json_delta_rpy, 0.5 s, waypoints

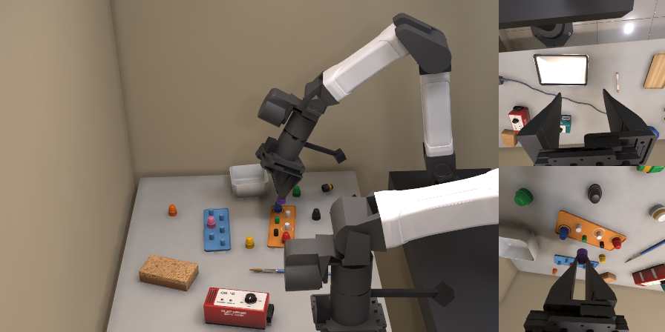R 422 -320 81, 47 12 -87, -23 97 0, 15. L 306 302 190, 1 0 -100, -2 100 0, 75. Camera 469 1142 1044, 2 -85 -52, -100 0 -4

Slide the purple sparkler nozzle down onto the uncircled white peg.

{"right": {"position": {"x": -14.0, "y": -14.8, "z": -29.0}, "rotation": {"roll": -0.2, "pitch": -0.2, "yaw": 0.3}, "grip": 0.07}, "left": {"position": {"x": 0.0, "y": 0.1, "z": 0.0}}}
